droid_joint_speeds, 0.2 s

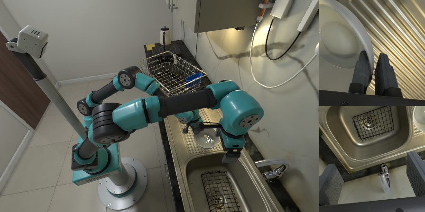R joints 4 27 59 -20 92 12, 626 -484 1242, 0 0 -100, 31 95 0, 94. L joints -37 61 73 -16 43 72, 680 -209 944, 17 -23 -96, -40 87 -28, 13. Camera 365 -696 1737, 13 70 -70, 96 -27 -8

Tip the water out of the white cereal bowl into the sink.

[0.00, 0.00, 0.00, 0.00, 0.00, 0.00, 0.00, -0.23, 0.37, -0.72, -0.08, 0.46, -0.14, 1.00]
